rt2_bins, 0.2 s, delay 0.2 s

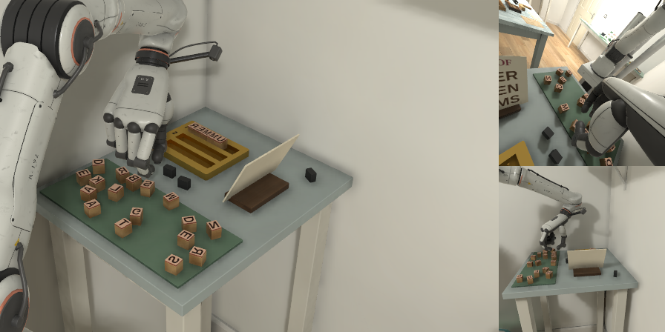R 552 96 64, -6 -4 -100, -95 -31 7, 11, tips 24 44 155, 25 90 156, 9 62 105, -14 57 93, -30 55 84. Camera -270 -539 769, 74 38 -55, 49 -87 6

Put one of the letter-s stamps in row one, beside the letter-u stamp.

0 127 129 125 128 128 124 235 128 128 128 128 128 128 128 128 128 128 128 128 128 128 128
